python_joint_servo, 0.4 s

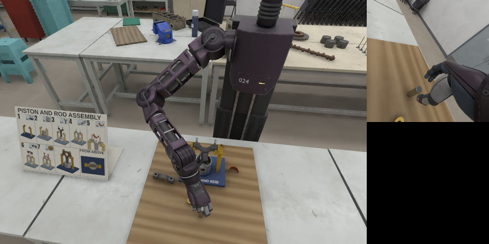R joints 44 43 -72 98 52 -42 9, 478 -85 107, -1 4 -100, 70 71 2, 40, tips 13 13 105, 20 65 105, 5 65 106, -9 34 56, -18 33 50. Torso joints 804. Base. Camera 792 -52 789, -70 -22 -68, -30 95 0
arm.servo_j([0.771, 0.759, -1.259, 1.706, 0.908, -0.724, 0.164])
arm.gripper.move(0.040)
arm.move_thumb(0.013, 0.013, 0.105)
arm.move_index(0.020, 0.065, 0.105)
arm.move_middle(0.005, 0.065, 0.106)
arm.move_ring(-0.009, 0.034, 0.056)
arm.move_little(-0.018, 0.033, 0.050)
torso.move(0.804)
base.move(0.000, 0.000, 0.000)

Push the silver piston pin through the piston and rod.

arm.servo_j([0.773, 0.744, -1.261, 1.691, 0.902, -0.745, 0.176])
arm.move_index(0.020, 0.066, 0.105)
arm.move_little(-0.018, 0.033, 0.049)
